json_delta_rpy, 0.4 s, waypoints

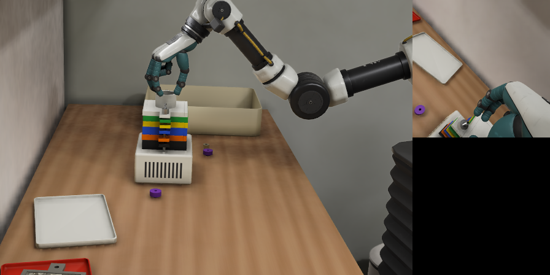R 660 -321 234, 0 0 -100, 100 8 0, 27, tips 15 26 124, 24 69 125, 7 69 125, -10 41 62, -22 40 56. Base. Camera 948 1263 623, -23 -93 -30, -97 22 5

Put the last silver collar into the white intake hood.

{"arm": {"position": {"x": -62.6, "y": -93.9, "z": 6.7}, "rotation": {"roll": 0.1, "pitch": -0.1, "yaw": -13.7}, "grip": 0.29, "thumb": {"thumb_x": 0.1, "thumb_y": -0.4, "thumb_z": 0.0}, "index": {"index_x": 0.0, "index_y": -0.6, "index_z": 0.7}, "middle": {"middle_x": 0.0, "middle_y": -0.3, "middle_z": 0.8}, "ring": {"ring_x": 0.0, "ring_y": 0.1, "ring_z": 4.0}, "little": {"little_x": 0.7, "little_y": 0.1, "little_z": 2.7}}, "base": {"forward": -0.2, "left": 0.0, "turn_left": 0.0}}
